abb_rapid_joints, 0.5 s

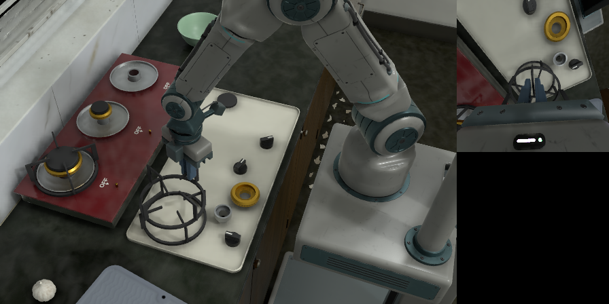R joints -35 29 -21 126 20 29 -68, 445 112 131, 0 -1 -100, -91 41 0, 8. Torso joints 596. Camera 100 828 1067, 22 -64 -74, -94 -34 1
MoveAbsJ [-34.6,28.6,-21.2,125.6,20.1,29.0,-67.7], vmax, fine, tool0;
g_MoveTo 8.2;
Set_torso [596.1];

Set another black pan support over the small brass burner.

MoveAbsJ [-37.1,25.6,-24.8,124.6,18.5,33.3,-66.9], vmax, fine, tool0;
g_MoveTo 0.0;
